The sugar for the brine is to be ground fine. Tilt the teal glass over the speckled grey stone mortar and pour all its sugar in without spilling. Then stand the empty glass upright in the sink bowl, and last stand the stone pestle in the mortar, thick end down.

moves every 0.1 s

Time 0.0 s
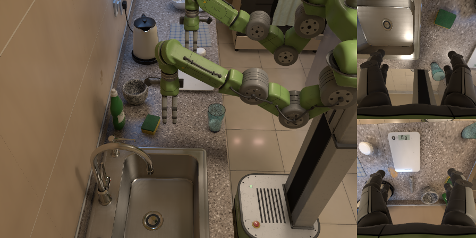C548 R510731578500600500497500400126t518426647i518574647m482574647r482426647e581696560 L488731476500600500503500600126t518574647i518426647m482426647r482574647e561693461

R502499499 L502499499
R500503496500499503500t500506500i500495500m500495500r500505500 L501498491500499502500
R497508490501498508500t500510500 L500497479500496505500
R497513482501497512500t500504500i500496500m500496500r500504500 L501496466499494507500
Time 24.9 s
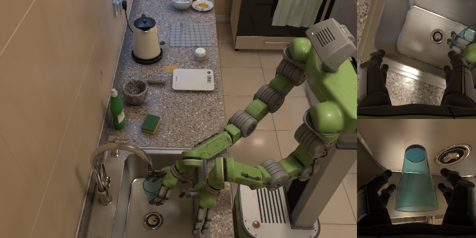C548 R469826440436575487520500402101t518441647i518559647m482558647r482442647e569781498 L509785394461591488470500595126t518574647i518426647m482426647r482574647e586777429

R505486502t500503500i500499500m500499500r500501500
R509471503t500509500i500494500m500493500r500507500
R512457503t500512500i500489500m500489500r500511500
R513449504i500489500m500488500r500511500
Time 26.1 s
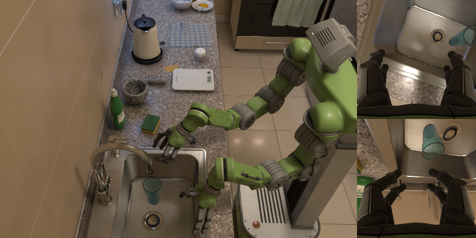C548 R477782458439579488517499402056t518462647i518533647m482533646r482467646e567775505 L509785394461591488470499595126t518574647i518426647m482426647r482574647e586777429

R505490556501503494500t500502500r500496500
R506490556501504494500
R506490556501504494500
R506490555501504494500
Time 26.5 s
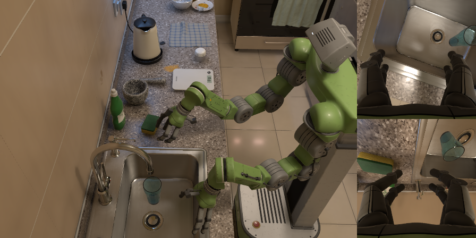C548 R479777484446584492512498401057t518463647i518536647m482536647r482464647e565775516 L509785394461591488470499595126t518574647i518426647m482426647r482574647e586777429

R505490556501503494500
R505491556501503494500
R504492556501503493500
R503493556501504493500
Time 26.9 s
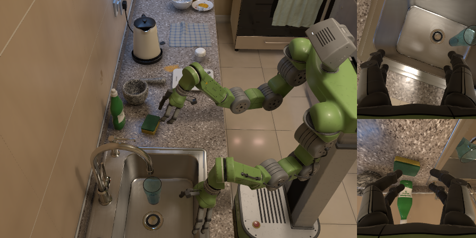C548 R481773508453588494508498400057t518463647i518536647m482536647r482464647e564771528 L509785394461591488470499595126t518574647i518426647m482426647r482574647e586777429

R502494557501504494500
R501496556500503495500
R499499556500503494500
R498501556501503494500
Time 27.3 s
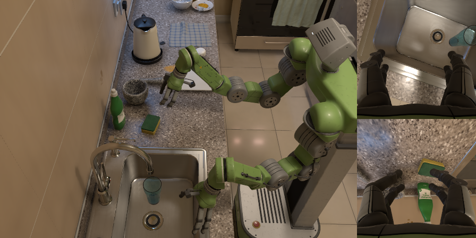C548 R481772529459591496504498400057t518463647i518536647m482536647r482464647e562766540 L509785394461591488470499595126t518574647i518426647m482426647r482574647e586777429

R496502555501503495500
R494504554501504495500
R493506554501504495500
R492508554500503495500
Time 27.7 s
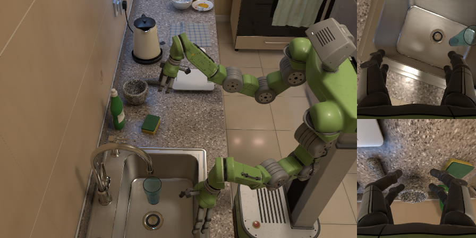C548 R478774555468595499498499400057t518463647i518536647m482536647r482464647e559761552 L509785394461591488470500595126t518574647i518426647m482426647r482574647e586777429

R490511553500503495500
R489512552501503495500
R488513549501503496500
R488514545501503496500
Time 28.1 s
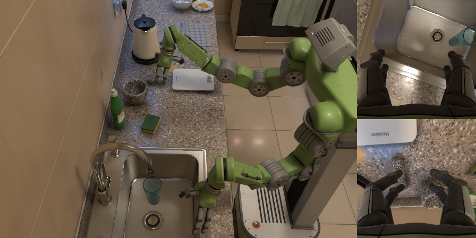C548 R473780578476597501494499400057t518463647i518536647m482536647r482464647e553757563 L509785394461591488470500595126t518574647i518426647m482426647r482574647e586777429

R490511534
R493507523501501499500
R497504511
Re503485500
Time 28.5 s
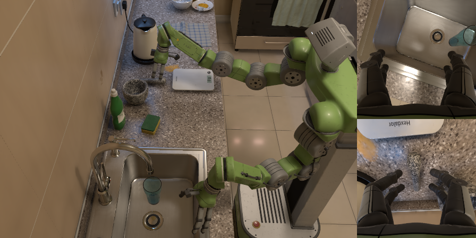C548 R469784589480598502492500400057t518463647i518536647m482536647r482464647e550754569 L509785394461591488470500595126t518574647i518426647m482426647r482574647e586777429

Re504487499
Re504486499
hold
hold
R501499499
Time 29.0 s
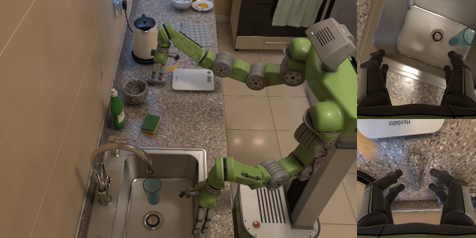C548 R469784589479598502492500400057t518463647i518536647m482536647r482464647e550754569 L509785394461591488470500595126t518574647i518426647m482426647r482574647e586777429

hold
R501500499
hold
hold
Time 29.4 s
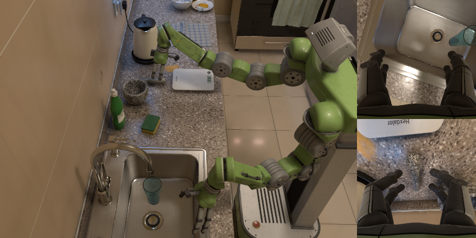C548 R469784589479598502492500400057t518463647i518536647m482536647r482464647e550754569 L509785394461591488470500595126t518574647i518426647m482426647r482574647e586777429

hold
R500509502499499500500
R498519503
R497526503500499500500
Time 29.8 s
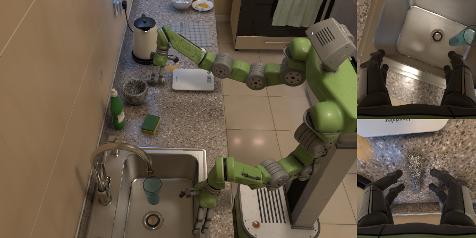C548 R468789589479598501493499400057t518463647i518536647m482536647r482464647e550756569 L509785394461591488470500595126t518574647i518426647m482426647r482574647e586777429

R496526503500499500500
R497522501500499500500
R498515500
R500508499
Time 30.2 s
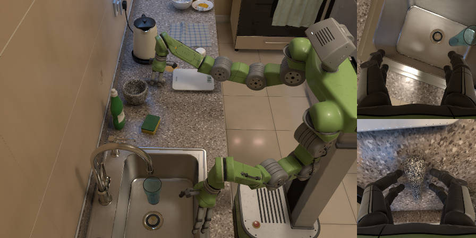C548 R466798590480598501494500400057t518463647i518536647m482536647r482464647e549761570 L509785394461591488470500595126t518574647i518426647m482426647r482574647e586777429

R501502500
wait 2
Rt500505500i500495500m500495500r500505500
hold
Rt500505500i500495500m500495500r500505500
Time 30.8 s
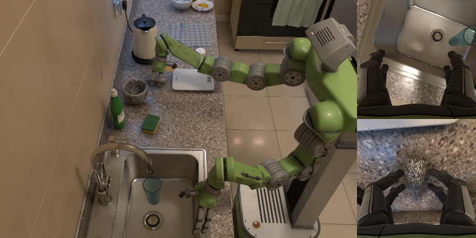C548 R466798590480598501494500400051t518467647i518534647m482533647r482467647e549761570 L509785394461591488470500595126t518574647i518426647m482426647r482574647e586777429

Rt500505500i500495500m500495500r500505500
Rt500505500i500495500m500495500r500505500
Rt500505500i500495500m500495500r500505500
Rt500505500i500495500m500495500r500505500
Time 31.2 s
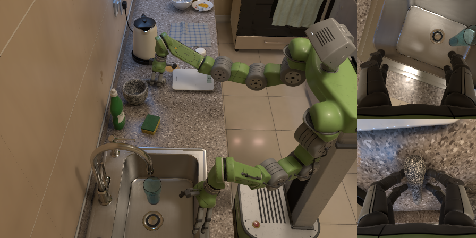C548 R466798590480598501494500400040t518473647i518529647m482528647r482472647e549761570 L509785394461591488470500595126t518574647i518426647m482426647r482574647e586777429

Rt500505500i500495500m500495500r500505500
Rt500505500i500495500m500495500r500505500
Rt500500499i500495500m500495500r500505500
Rt500499500i500495500m500495500r500505500
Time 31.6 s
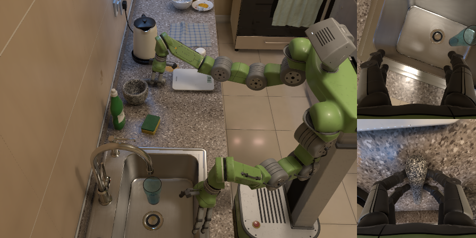C548 R466798590480598501494500400031t518477647i518524647m482522647r482478647e549761570 L509785394461591488470500595126t518574647i518426647m482426647r482574647e586777429

Ri500499500m500494500r500505500
Rm500497500r500501500
Rt500513496i500481493m500482493r500518493
Rt500526489i500464482m500465481r500535482
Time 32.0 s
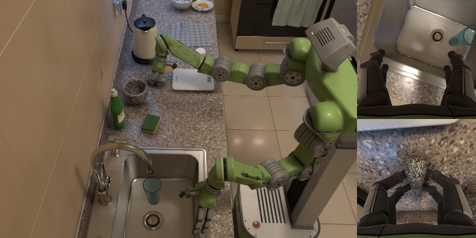C548 R466799590480598501494500400027t518478646i518520646m482518647r482481646e549762569 L509785394461591488470500595126t518574647i518426647m482426647r482574647e586777429

Rt500534482i500454471m500454469r500546470
Ri500456472m500456470
Rt500532483m500456471
Rt500531484r500544471
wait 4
R502497500
hold
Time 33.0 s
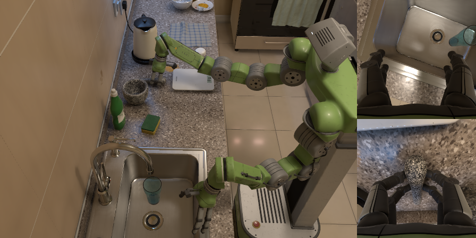C548 R466799590479598501494500400024t518479645i518519646m482518646r482482646e550762569 L509785394461591488470500595126t518574647i518426647m482426647r482574647e586777429

hold
hold
R505487498
R509475496500501500500
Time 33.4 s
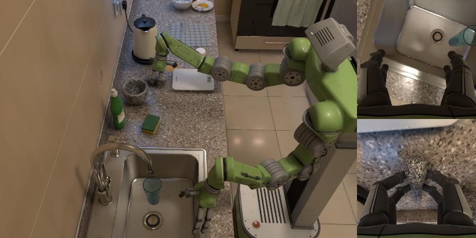C548 R466797590480598501494500400024t518479645i518519645m482518646r482482646e550761569 L508785394461591488470500595126t518574647i518426647m482426647r482574647e586777429

R520471491500503500500
R533476485500504500500t500512494i500475483m500454469r500545470
R539479480500505500500t500515491m500457472r500542473
R540483476500506499500t500516491
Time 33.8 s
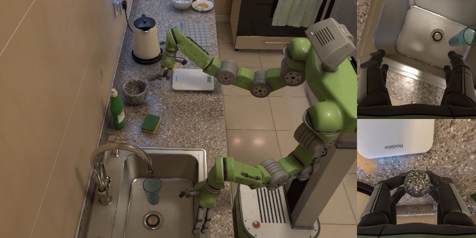C548 R480785583478598503487500401000t518492641i518502639m482517645r482483645e556764566 L509785394461591488470500595126t518574647i518426647m482426647r482574647e586777429

R537489470500505499500
R531494464499504499500
R522502458499503499500
R514508455500503499500
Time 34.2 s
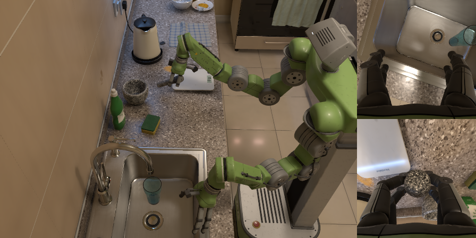C548 R491785567478598503481499402000t518492641i518502639m482517645r482483645e568766557 L509785394461591488470500595126t518574647i518426647m482426647r482574647e586777429

R508514455
R505518458
R503522470
R503524483499501499500
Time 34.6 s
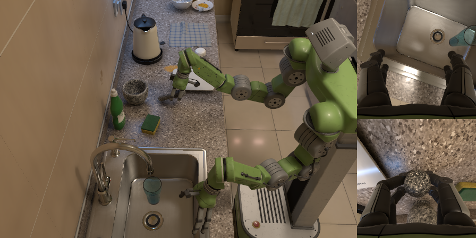C548 R493793551479598504480500402000t518492641i518502639m482517645r482483645e571773549 L508785394461591488470500595126t518574647i518426647m482426647r482574647e586777429

R502519493
R502511499t500516490r500541474
R501505501t500520489i500472481m500467478r500532479
hold
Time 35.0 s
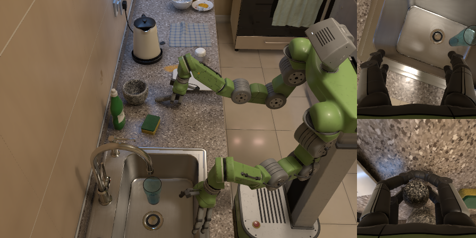C548 R493799551480598504479499402000t518492641i518502640m482505642r482495641e571778548 L509785394461591488470500595126t518574647i518426647m482426647r482574647e586777429

Rt500493506i500508507m500506506r500494506
Rt500494505i500507507m500504505r500496505
Rt500497504i500505505m500501503r500498504
R501499501t500502501i500499502m500502501r500496501
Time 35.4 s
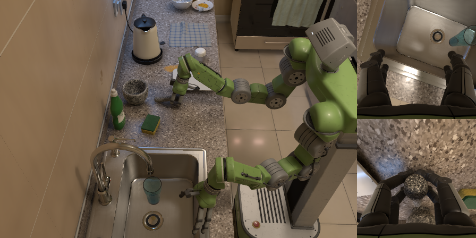C548 R493798551480598504479499402004t518488647i518508646m482509647r482490647e571778548 L509785394461591488470500595126t518574647i518426647m482426647r482574647e586777429

Rt500504500i500496500
Rt500505500m500501499
Rt500499500i500506500m500500499r500501499
Rt500492500i500512500m500506499r500495500
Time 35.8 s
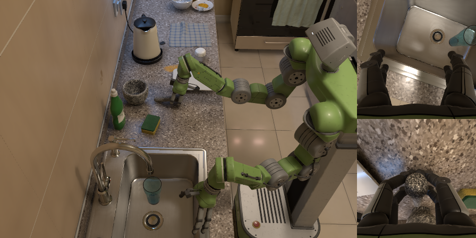C548 R493798551480598504479499402002t518490647i518508646m482513647r482487647e571778548 L509785394461591488470500595126t518574647i518426647m482426647r482574647e586777429

Rt500484499i500516500m500512498r500488499
Rt500478499i500518500m500519498r500481499
R502499500t500475498i500519500m500521497r500479498
Rt500482499i500516500m500513500r500484499
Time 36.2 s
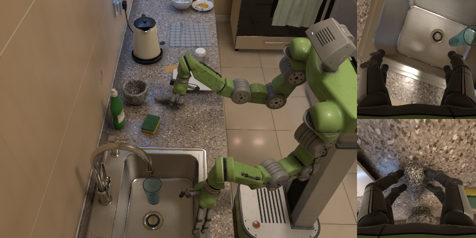C548 R493798551480598504479499402050t518463645i518529647m482533645r482466646e571778548 L509785394461591488470500595126t518574647i518426647m482426647r482574647e586777429

Rt500497500i500508500m500503501r500496500
Rt500506502i500501500r500503501
Rt500508501m500497501r500505501
hold
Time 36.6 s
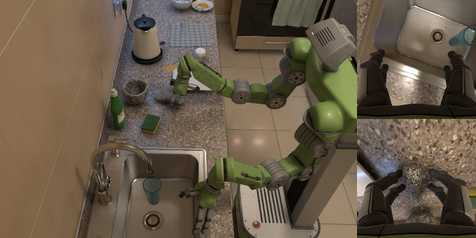C548 R493798550480598504479499402052t518465646i518533647m482534646r482466646e571778548 L509785394461591488470500595126t518574647i518426647m482426647r482574647e586777429

Rt500502500
Rm500499500
hold
R501500501
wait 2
R499487502500500499500t500501500i500498500m500498500r500502500
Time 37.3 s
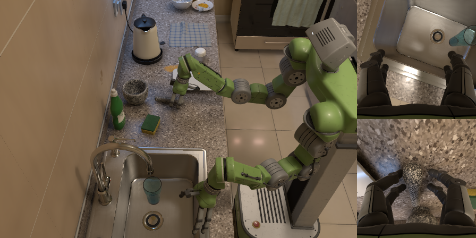C548 R493798551480598504479499402050t518467646i518533647m482533647r482467647e571778548 L509785394461591488470500595126t518574647i518426647m482426647r482574647e586777429

R496476503499500497500t500507499i500489498m500489498r500510498
R486477507496499492500t500514497i500481495m500481495r500519495
R476485511494499488500t500499500i500502500m500502500r500498500
R473491512493499487500r500492502
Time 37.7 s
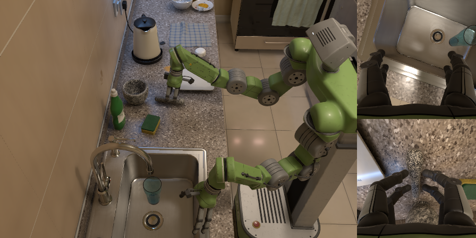C548 R487790553492600499480497402029t518476645i518521644m482521644r482479644e562762551 L509785394461591488470500595126t518574647i518426647m482426647r482574647e586777429

R474495511493499488500
R478496510495499490500
R483496508496500493500
R490496505497500496500
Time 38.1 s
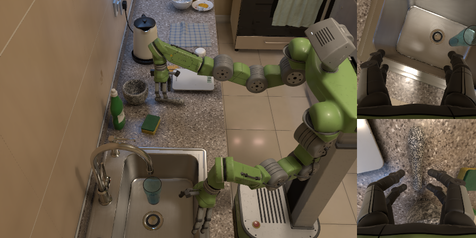C548 R477789557509599490480492402047t518469646i518531646m482531646r482469646e547746555 L508785394461591488470500595126t518574647i518426647m482426647r482574647e586777429

Re494480503 Le498501500
hold
R502500500500500501500
hold
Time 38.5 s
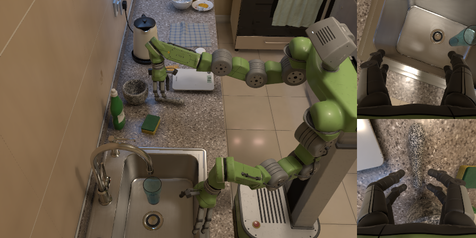C548 R477789557510599489480492402047t518469646i518531646m482531646r482469647e546741556 L509785394461591488470500595126t518574647i518426647m482426647r482574647e586777429

R502503500
R503514498
R504521497500501500500
R504521497
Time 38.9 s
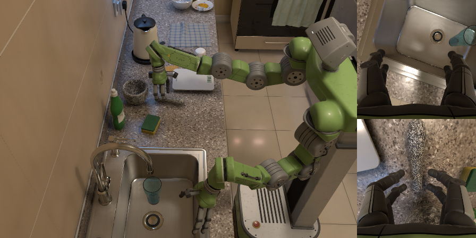C548 R477794556510599489480492402047t518469646i518531646m482531646r482469647e546746556 L509785394461591488470500595126t518574647i518426647m482426647r482574647e586777429

R504516498
hold
hold
R502499500
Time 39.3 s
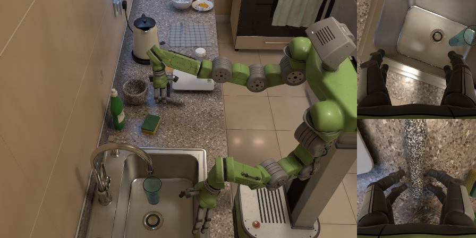C548 R477798556510599489480492402047t518469646i518531646m482531646r482469647e547751555 L509785394461591488470500595126t518574647i518426647m482426647r482574647e586777429

hold
Rt500504500i500496500m500496500r500504500
Rr500505500
R502500500t500504500i500496500m500496500r500505500
Rt500504500i500496500m500496500r500505500
